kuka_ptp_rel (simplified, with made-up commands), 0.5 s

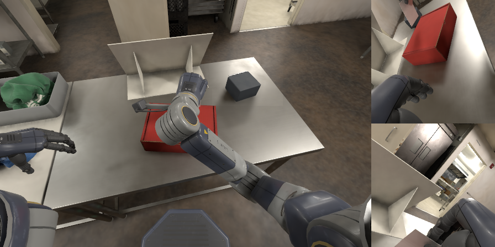R joints -14 35 -42 111 -40 -101 48, 493 -8 222, 52 -11 -85, 83 -17 53, 0, tips 15 40 124, 20 50 125, 4 51 125, -12 47 121, -27 49 110. L joints 103 49 -56 107 90 -111 -58, 292 396 149, 0 -1 -100, -57 82 -1, 96, tips 15 11 123, 21 -104 124, 4 -104 126, -12 -104 122, -28 -103 103. Torso joints 514. Base. Head 0 55. Camera 104 3 605, 57 0 -82, 0 -100 0

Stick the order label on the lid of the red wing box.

R: PTP_REL {A1 -2.47, A2 -0.21, A3 -0.81, A4 -2.94, A5 -2.65, A6 -1.39, A7 3.55}
L: PTP_REL {A1 0.01, A2 0.02, A3 0.00, A4 -0.27, A5 -0.01, A6 -0.01, A7 -0.24}
SET_base({forward -0.1, left -0.4, turn_left 0.03})
